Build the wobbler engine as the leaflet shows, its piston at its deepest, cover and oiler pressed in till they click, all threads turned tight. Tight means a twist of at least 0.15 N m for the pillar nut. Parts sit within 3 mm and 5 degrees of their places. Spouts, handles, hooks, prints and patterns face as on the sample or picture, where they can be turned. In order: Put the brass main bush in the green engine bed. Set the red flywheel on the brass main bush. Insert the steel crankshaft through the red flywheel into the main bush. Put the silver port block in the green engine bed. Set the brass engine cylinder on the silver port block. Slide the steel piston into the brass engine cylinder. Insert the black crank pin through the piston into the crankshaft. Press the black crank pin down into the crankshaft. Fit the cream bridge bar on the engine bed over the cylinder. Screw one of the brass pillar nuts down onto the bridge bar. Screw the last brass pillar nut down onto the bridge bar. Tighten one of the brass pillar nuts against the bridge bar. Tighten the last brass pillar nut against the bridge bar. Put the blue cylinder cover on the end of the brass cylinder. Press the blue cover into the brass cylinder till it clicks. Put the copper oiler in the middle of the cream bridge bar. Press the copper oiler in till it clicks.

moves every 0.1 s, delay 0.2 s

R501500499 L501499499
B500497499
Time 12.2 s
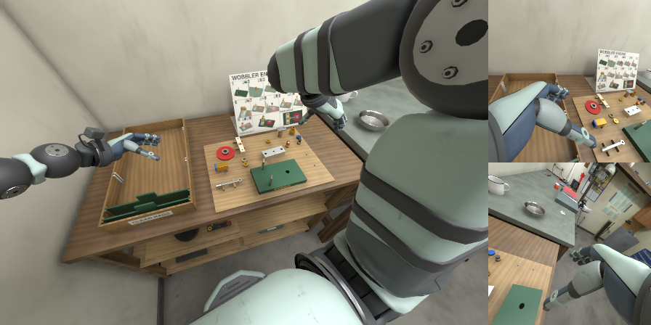C550 R555575348502596528600500492081t513490603i518589604m503590605r489590602e533505273 L435589336580555524535488407080t513510603i518411604m503411605r489410602e396533235 E475550

B501489497
B503479494
B504468490
B505458487
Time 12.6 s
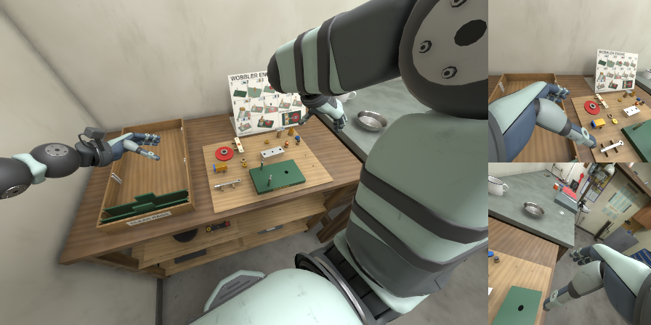C550 R556575348502596528600500492081t513490603i518589604m503590605r489590602e535505274 L435589337581554524535488407080t513510603i518411604m503411605r489410602e397533236 E475550

B506450485
B507444484
B507439482
B507436481
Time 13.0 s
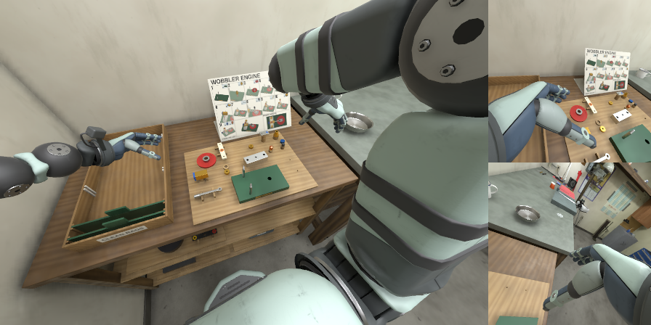C550 R556576349502596528600501492081t513490603i518589604m503590605r489590602e531505272 L435589337580555524535488407080t513510603i518411604m503411605r489410602e394533233 E475550

B507436481
B507437481
B506441482
B506444483
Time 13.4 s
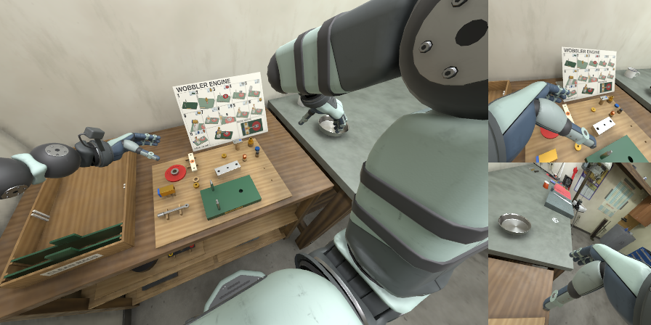C551 R555575348502596528600500492081t513490603i518589604m503590605r489590602e530505271 L435589336580555524535488407080t513510603i518411604m503411605r489410602e393533232 E475550

B505452486
B505460488
B504469491
B503479494
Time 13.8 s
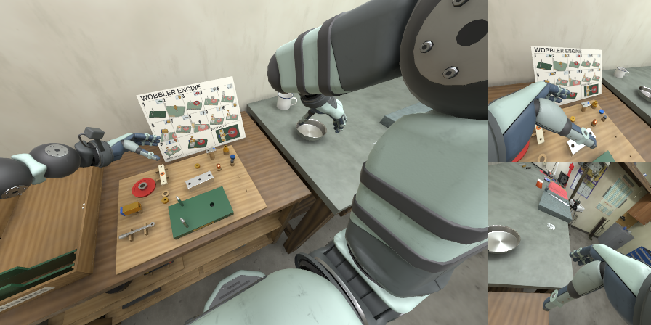C551 R555576348502596528600501492081t513490603i518589604m503590605r489590602e530505271 L435589336580555524535488407080t513510603i518411604m503411605r489410602e393533233 E475550

B501490497
hold
hold
hold
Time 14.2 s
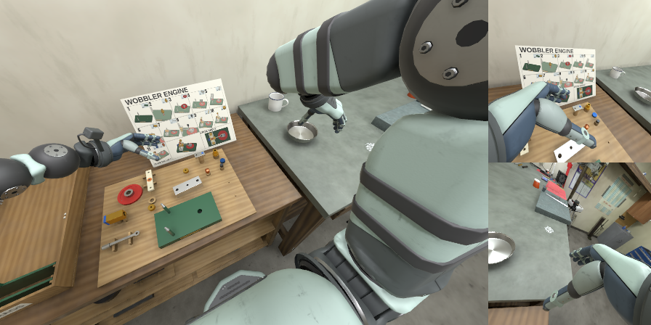C551 R555576348502596528600501492081t513490603i518589604m503590605r489590602e532505272 L434589336580555524535488407080t513510603i518411604m503411605r489410602e395533234 E475550

hold
hold
hold
hold
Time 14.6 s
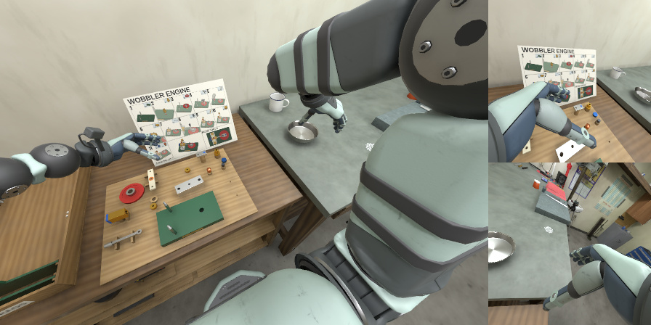C550 R555575348502596528600500492081t513490603i518589604m503590605r489590602e534505273 L435589336580554524535488407080t513510603i518411604m503411605r489410602e396533235 E475550

hold
hold
E512501
E538504
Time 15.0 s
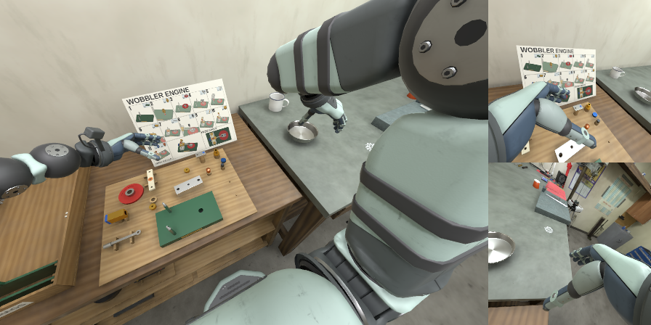C550 R555575348502596528600500492081t513490603i518589604m503590605r489590602e533505273 L435589336580555524535488407080t513510603i518411604m503411605r489410602e396533235 E475550

E568506
E587508
E586508
E562506
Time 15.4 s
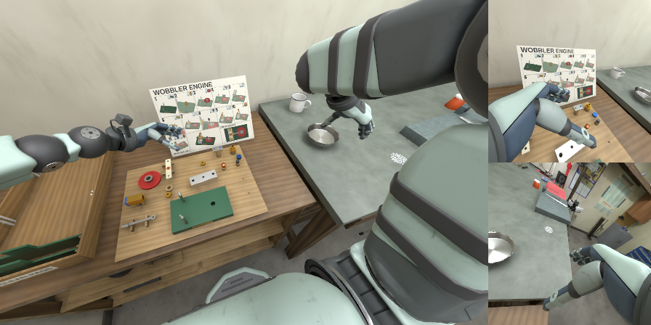C551 R575575337507596527597500475081t513490603i518589604m503590605r489590602e540505267 L454589346583555509519488403080t513510603i518411604m503411605r489410602e398533253 E485551

hold
hold
hold
hold
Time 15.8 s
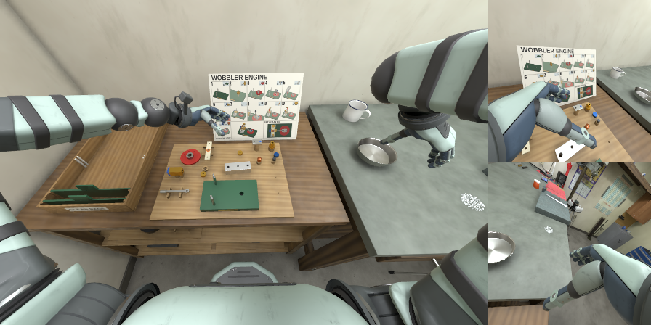C553 R600575315514596525587500451081t513490603i518589604m503590605r489590602e548504256 L485588355583554488493488401080t513510603i518411604m503411605r489410602e408532279 E499553

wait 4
Li501500500r500511501
Lm501500500r500539494
Li502500500m502500500r501551474
Lr502541458
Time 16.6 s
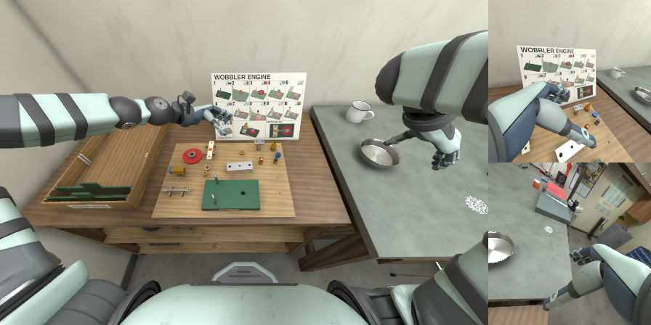C553 R600575314514596525587500450081t513490603i518589604m503590605r489590602e548504256 L486588355583555487492488401080t513510603i518411604m503411605r489417603e408532280 E500553

Lr502519461
hold
hold
Lr500500497
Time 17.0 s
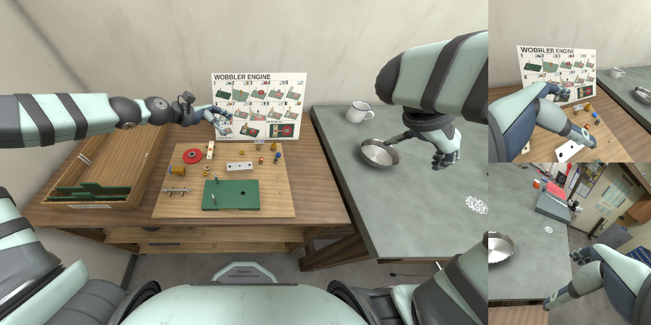C553 R600575314514596525587500450081t513490603i518589604m503590605r489590602e548504256 L486588355583555487492488401080t513510603i520411604m505411605r491466564e408532280 E500553

hold
Ri501500500r500489501
Rm501500500r500467495
Ri502500500m502500500r501449473
Rr502457459
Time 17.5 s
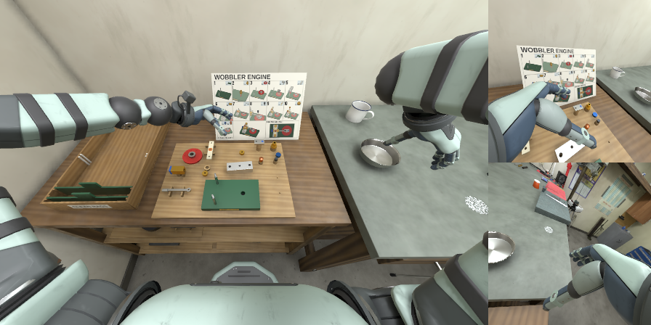C553 R600575314514596525587500450081t513490603i518589604m503590605r489587603e548504256 L486588355583555487492488401080t513511603i520411604m505411605r492466555e408532280 E500553

Rr502479460
hold
Rr500500492
Rt500501500i500497501m500499500r500500498 Lt500499500i500503501m500501500
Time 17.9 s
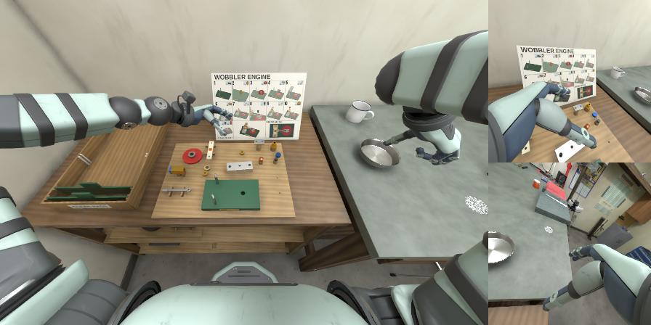C553 R600575314514596525587500450081t513490603i520589604m505590605r491534560e548504256 L486588355583555487492488401080t513511603i520411604m505411605r492466555e408532280 E500553

R498501502500499500500t500504501i500493501m500496500r500500499 L498501497t500496501i500507501m500504500
R493504506500497500500t500507501i500490501m500492500 L494503495500501500500t500493501i500510501m500507500
R485508513499493500500t500509501i500490500m500490500 L485507491501502501500t500491501i500510500m500510500
R478512521498489499500t500510501i500490500m500489500 L476512487502503502500t500490501i500510500m500511500
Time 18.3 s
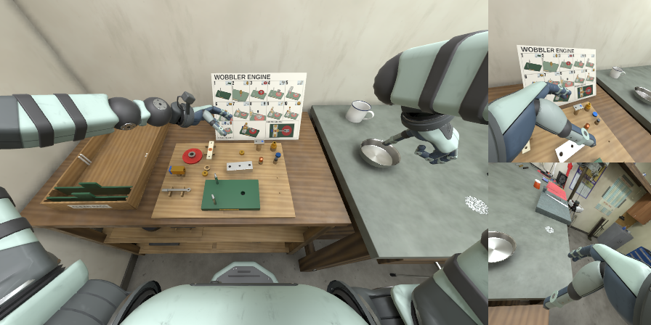C553 R600575315513596525587500451081t513492604i520583606m505587605r492534556e548504256 L486589354583555487492488401080t513508604i520417606m505413605r492466555e408532280 E500553

R472515528497485499500t500511500i500490500m500489500 L468518482503505503500t500489500i500504500m500511500
R468517532497482499500t500511500i500489500m500489500 L462521479504507504500t500496500i500504500m500505500
R469516533497481499500t500510500i500489500m500489500 L460523477505508505500t500497500i500503500m500505500
R470515532497481499500t500510500i500496500m500490500 L460523477505508505500i500499500m500501500
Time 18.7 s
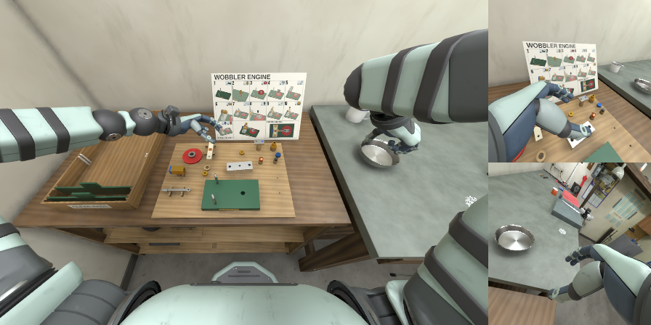C553 R589581325510597523594498467055t513504605i520571606m505574605r492534556e545506261 L474595349580558484487491401057t513496605i520426606m505426605r492466555e401535276 E500553

R472515530497481499500t500503500i500496500m500495500 L461523478505508505500t500484499i500506500m500508499r500500499
R473515529497481499500t500503500m500497500 L461523478504508505500t500499500i500501500m500501500r500499500
R474514529497481500500i500499500 L463522478504508505500t500498500i500501500m500502500
R475513528497481500500t501515497i499493498m500492498r500500499e498510517 L465520480504507504500t500505500m500498501r500500501
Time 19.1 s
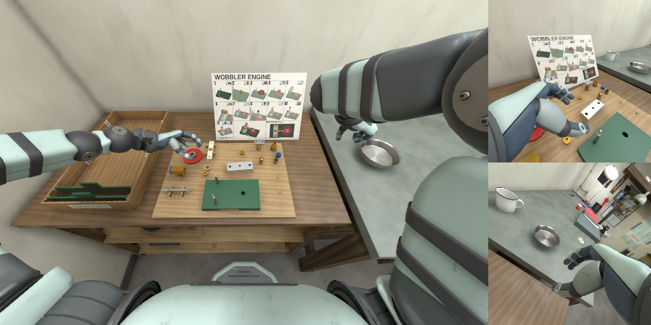C553 R576587339506598521600495495037t513513605i520563606m505563605r492534556e541510268 L456606339573565480476497403045t513488605i520430606m505431605r492466555e392540267 E500553

R475514527497481499500t500502500i500500499m500499500r500499500e500511518 L472517483503505503500
R477513526497481499500t499500500i500501500r500500501 L481511488501503502500m500499500
R477513526497481499500r500500501 L488506492501502502500
R477513526497481500500t500498500 L493504495
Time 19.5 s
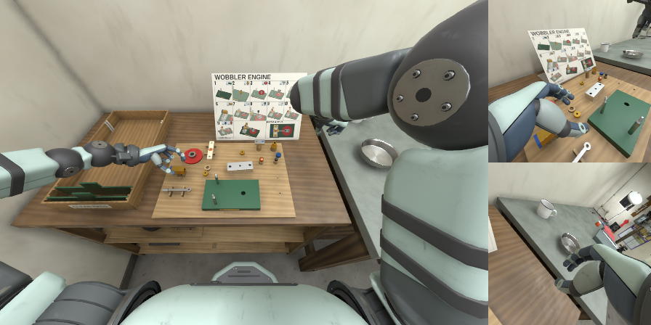C553 R565593352503599517597493523027t513520604i519559604m505559605r492533555e539515275 L442614331568570477468500405049t513492605i520430606m505430606r492466556e387543260 E500553

R477513525497481500500
R478513524498481499500 L500500498
R479513523498481499500
R479513522497481499500
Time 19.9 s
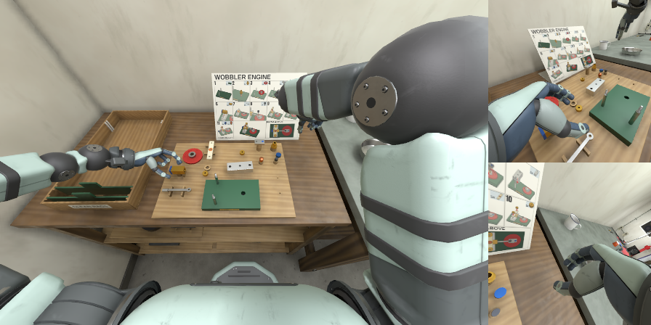C553 R554599363500599512586494550032t513517604i520562605m505561605r492534556e537520281 L439616330567571477467500406050t513492605i520430606m505430605r492466556e385544259 E500553

R480513522497481499500e504516517
R481514521497481500500e506516517
R483514520497481500500e504516516
R484514518497481499500
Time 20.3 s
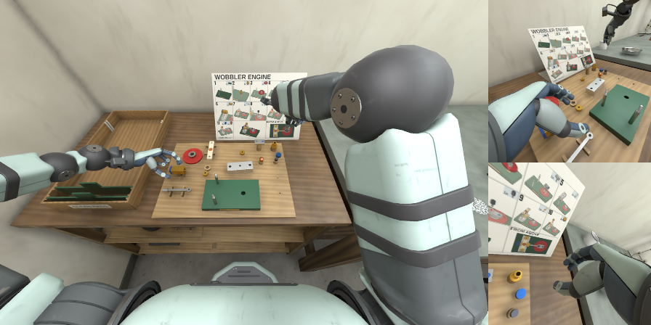C553 R545604373499600507569495573032t513517604i520562605m505561605r492534556e536526287 L439616330567571477467500406050t513492605i520430606m505430605r492466556e386544259 E500553

R485515515497481499500
R487517513497481499500
R492518509498485500500
R497518504499490500500
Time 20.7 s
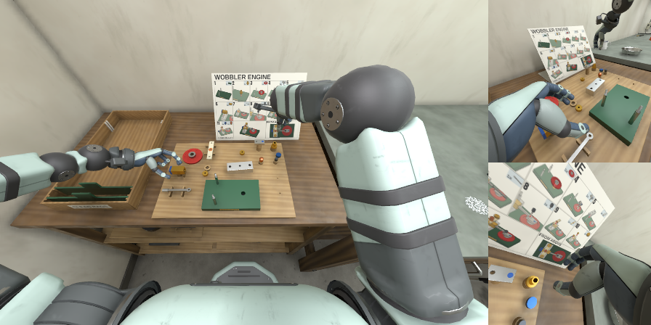C553 R538610380499600503549498587032t513517604i520562605m505561605r492534556e537532293 L439616330567571477467500406050t513492605i520430606m505430605r492466556e385544258 E500553

R500514501500495500500
R500509499500498500500
R501504498
hold
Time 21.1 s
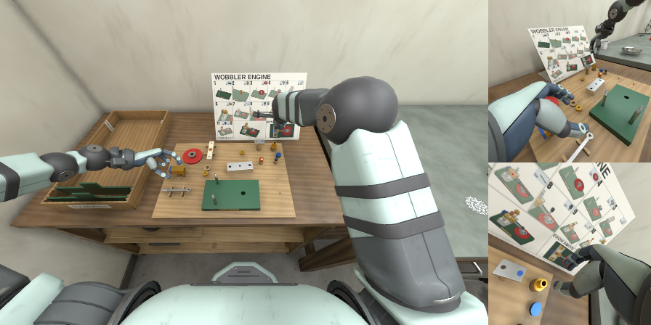C553 R536618383500600500533500594032t513517604i520562605m505561605r492534556e538537297 L439616330567571477467500406050t513492605i520430606m505430605r492466556e385544258 E500553

hold
R501499499
hold
hold
L502498498
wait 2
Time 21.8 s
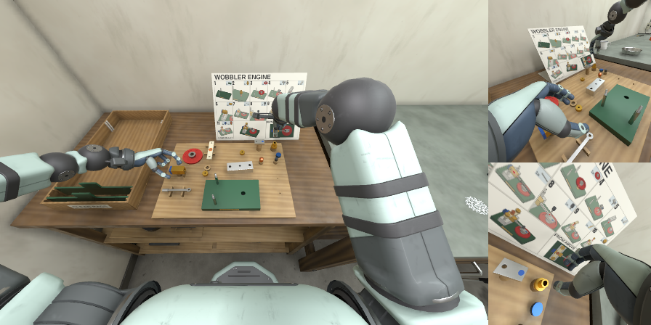C553 R536619383500600500533500594032t513517604i520562605m505561605r492534556e538537297 L439616330567571477467500406050t513492605i520430606m505430605r492466556e385544258 E500553

hold
R501504498
R501510497
R501518495500500501500
R501524494t500502500i500499500m500498500
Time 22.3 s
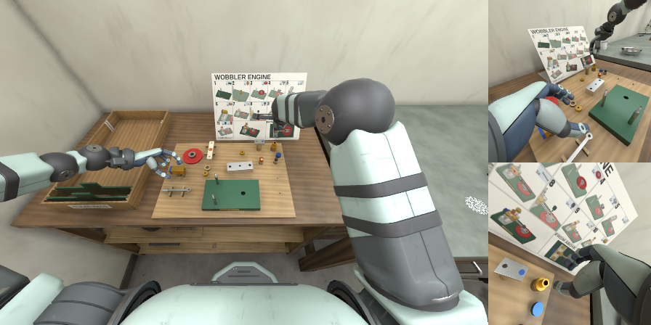C553 R536620383500600500533500594032t513517604i520562605m505561605r492534556e538537297 L439616330567571477467500406050t513492605i520430606m505430605r492466556e385544258 E500553

R501525494t500501500i501500500m500499500
R501522496t500505499i500498500m500498499r500500499
R501518497t500501500i500499500m500499500
R501515498i499500500 L501499498
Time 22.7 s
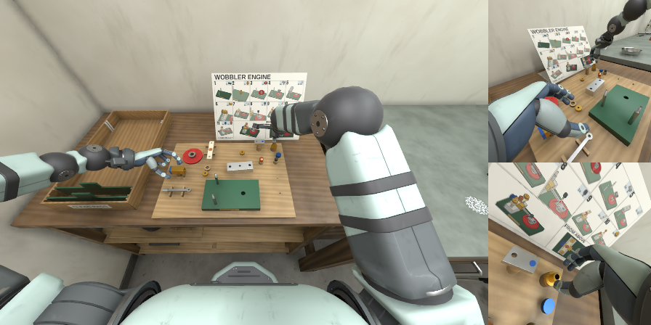C553 R535630381499600500533500594030t513518604i520561605m505560605r492534556e538541299 L439616330567571477467500406050t513492605i520430606m505430605r492466556e385544258 E500553

R501510498500500501500t500504500i500498500m500498500r500500499
R501505499t500500501i500499500m500499500r500500501
R501503499t500501500r500500501
Rt500499500i500499500
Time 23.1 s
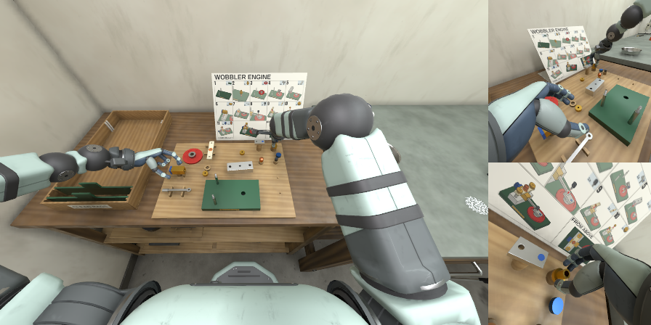C553 R535636381499600500533500594027t513520604i519560605m505559605r492534555e538545301 L439616329567571477467500406050t513492605i520430606m505430605r492466556e385544258 E500553

hold
Rt500502500m500499500
Rt500505500i500496500m500495500
hold
Rt500504500i500496500m500495500
Rt500504500i500496500m500495500
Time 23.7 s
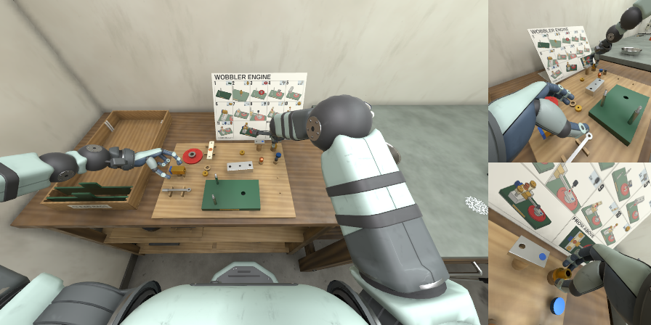C553 R535637381498600500533501594022t513522604i520557605m505557605r492534556e539546302 L439616329567571477467500406050t513492605i520430606m505430605r492466556e385544258 E500553

Rt500504500i500496500m500495500
Rt499500500i500495500m500495500
Rt500499500i500495500m500501500
Ri500495500
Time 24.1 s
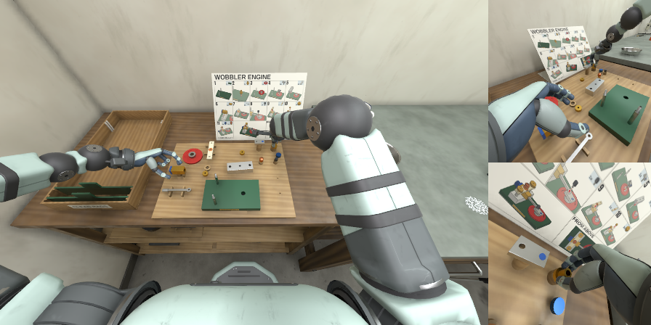C553 R535637381498600500533501594014t513526605i520553605m505552605r492534556e539546302 L439616329567571477467500406050t513492605i520430606m505430605r492466556e385544258 E500553

Rm500501499
Rt500507498i500499499m500496499r500500499
Rr500500497
hold
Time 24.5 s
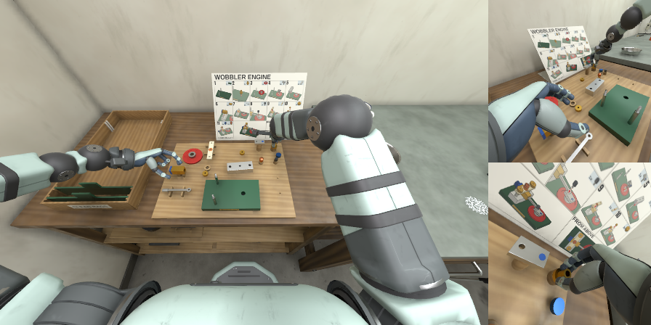C553 R535636381498600500533501594013t513524605i520548606m505552606r492534556e539546302 L439616329567571477467500406050t513492605i520430606m505430605r492466556e385544258 E500553

Rt500505499i499498499
Rm500497499r500500498
Rt500505499
Rr500501498
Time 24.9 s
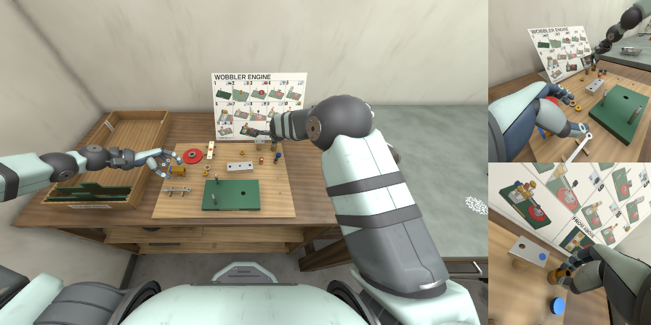C553 R535637381498600500533501594011t513526604i520549605m505550606r492534553e539546302 L439616329567571477467500406050t513492605i520430606m505430605r492466556e385544258 E500553

hold
Rm500497499r500501499
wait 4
R502498498
hold
R502499498
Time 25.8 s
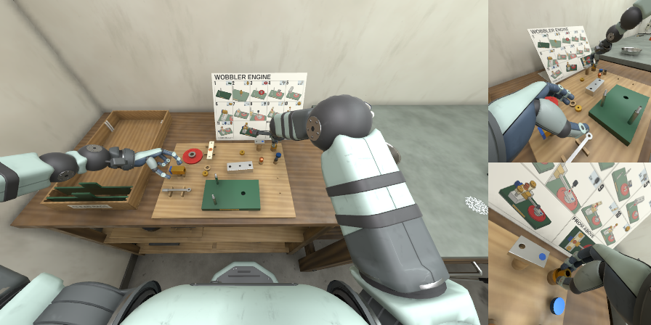C553 R535637381498600500533501594011t513526604i520549605m505550605r492535551e539546302 L439616329567571477467500406050t513492605i520430606m505430605r492466556e385544258 E500553

hold
hold
R501494498
R500487497
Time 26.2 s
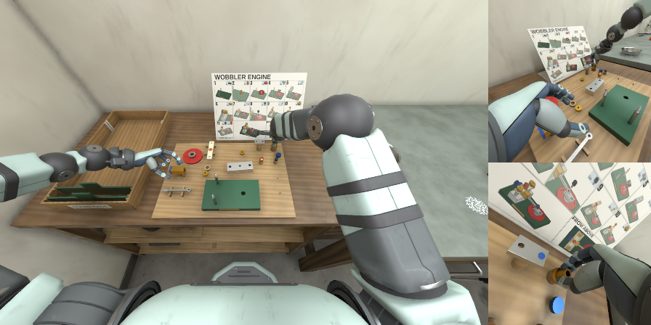C553 R536636381498600500533501594011t513526604i520549605m505550606r492535551e539545301 L439616329567571477467500406050t513492605i520430606m505430605r492466556e385544258 E500553

R498478494500497500500
R494473488500494500500
R485474475500490500500t501506499m500496498r500500499
R478479462500486499500t501507499m500495498
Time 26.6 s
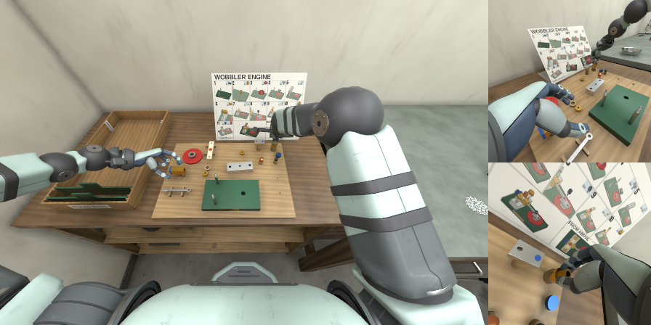C553 R535630379499600500531501595011t513526605i520549605m505550606r492535551e539541299 L439616329567571477467500406050t513492605i520430606m505430605r492466556e385544258 E500553

R474485455500485499500t501508498i500497499r500500499
R473490453500486500500t500508498r500500499e501476479
R472494453499487500500e502480481
R473496453499487500500r500501499e503484484
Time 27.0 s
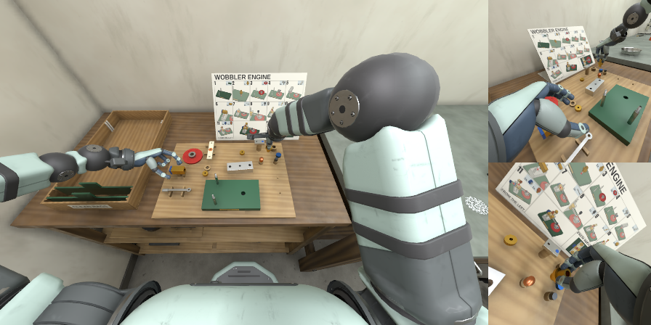C553 R525622363500600500511500599011t513526605i520549605m506550605r492535550e537528290 L439616329567571477467500406050t513492605i520430606m505430605r492466556e385544258 E500553

R473499453500487500500e503487486
R472500451500486500500e500489486
R473503452500486499500e500493491
R473506453500486499500e497496494
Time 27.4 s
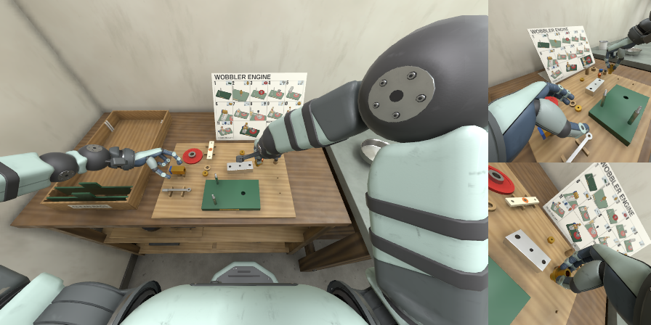C553 R513621343500600500492500600011t513526605i520549605m506550605r492536548e539520282 L439616330567571477467500406050t513492605i520430606m505430605r492466556e385544258 E500553

R475512457499486500500e497502502
R479516464499487500500e497508509
R488517478500491500500
R496514490500495500500
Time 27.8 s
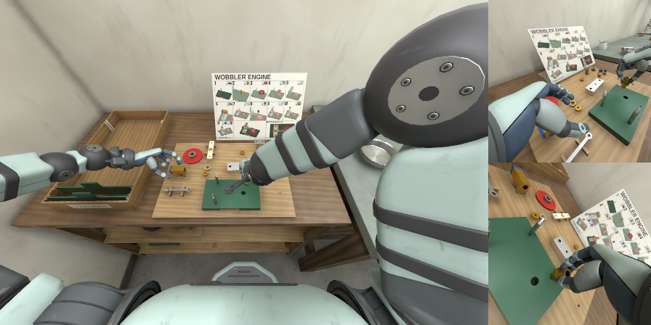C553 R502625324502600500471500596011t513526605i520549605m506550605r492536548e538518279 L440616330567571477467500406050t513492605i520430606m505430605r492466556e386544259 E500553

R500508497
hold
R501499499
hold
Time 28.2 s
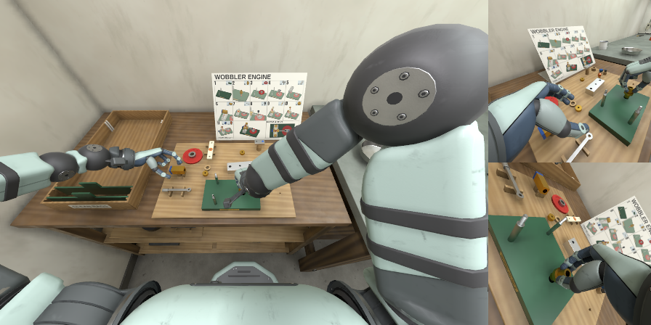C553 R499631320502600500465501594011t513526605i520549605m506550605r492536548e536521282 L440616330567571477467500406050t513492605i520430606m505430605r492466556e386544258 E500553

R501499499
R502501500500500499500
R503503500501500498500
Ri499498500
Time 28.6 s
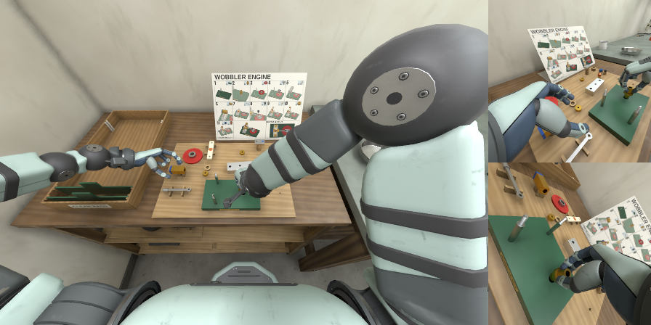C553 R499630320502600500465501594011t513526605i520549605m506550605r492536548e536521282 L440616330567571477467500406050t513492605i520430606m505430605r492466556e386544259 E500553

hold
Rm499495497
hold
hold
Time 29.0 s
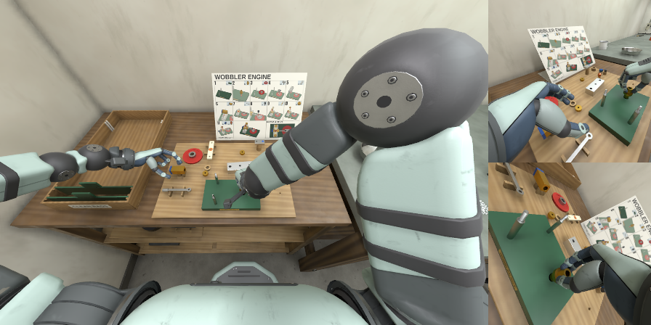C553 R500631320504600501465501594011t513526605i520549606m506550605r492536548e534522283 L440616330567571477467500406050t513492605i520430606m505430605r492466556e386544259 E500553

R501502499e502504506
R501506498501500501500e504508510
R501507499e504509511
R501506499e504508510
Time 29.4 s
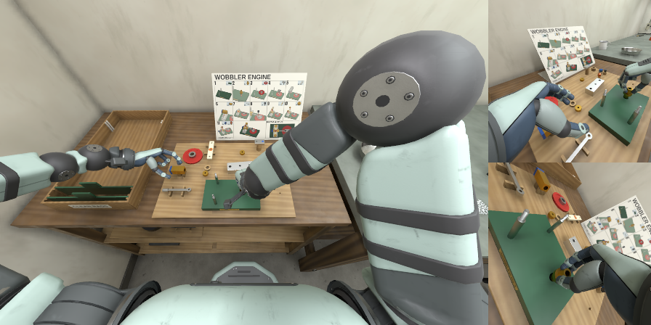C553 R500632321504600501465500594011t513526605i520549606m505549605r492536548e535522283 L440616330567571477467500406050t513492605i520430606m505430605r492466556e386544259 E500553

R502507498e501507508
R502508498t499507498i500497499m500496499e498507506
Re497506504
Rt500508498m500497500
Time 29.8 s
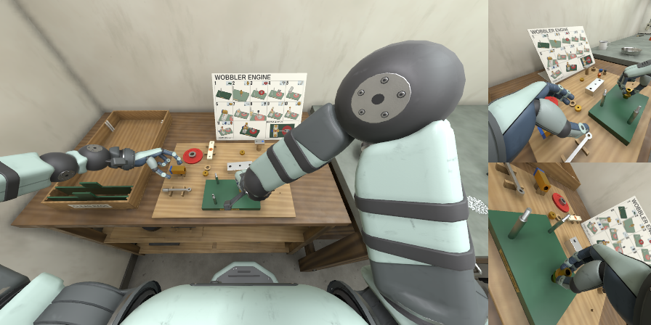C553 R499633321502600502465499594010t513526605i520549606m505549604r492536548e537525287 L440616330567571477467500406050t513492605i520430606m505430605r492466556e386544259 E500553

hold
hold
R503504498499500502500
R503500499500500504500
R502498499501499504500
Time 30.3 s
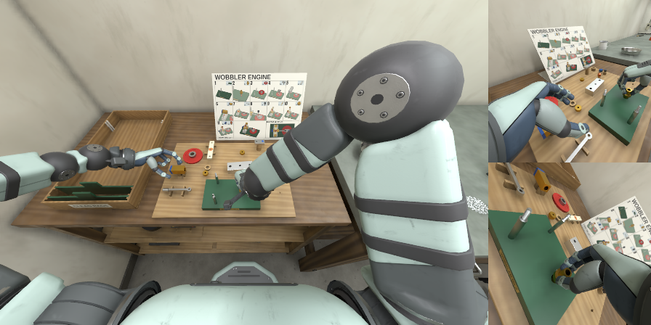C553 R499633321502600502465499594010t513526605i520548605m505549604r492536548e537525287 L440616330567571477467500406050t513492605i520430606m505430605r492466556e386544260 E500553

R502496499501499504500
R501496499
hold
hold
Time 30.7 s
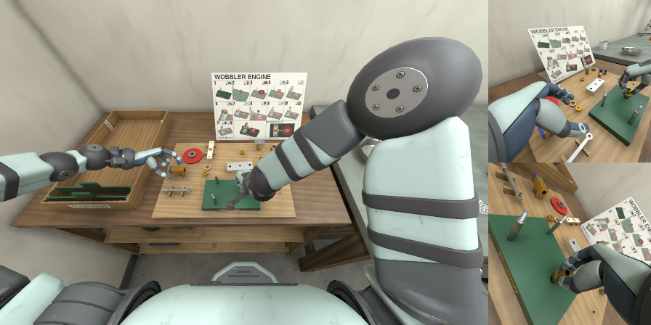C553 R499632321497600503464496593010t513526605i520549605m505550605r492536548e540524287 L440615330567571477467500406050t513492605i520430606m505430605r492466556e386544258 E500553

Rt500507498m500495498
hold
R502499498501500501500
R503498498501500502500
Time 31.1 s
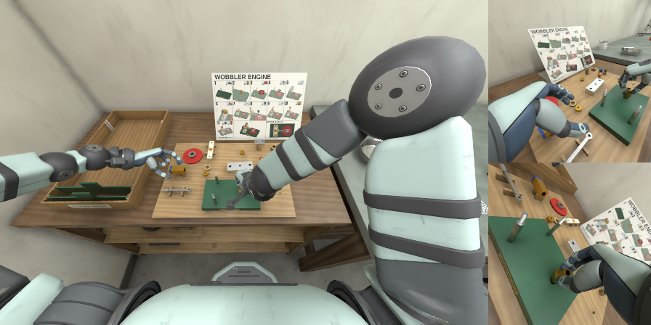C553 R499632321496600503464496593010t513526605i520549605m505549605r492536548e540524287 L440615330567571477467500406050t513492605i520430606m505430605r492466556e386544258 E500553

hold
R502499498500500501500
hold
hold
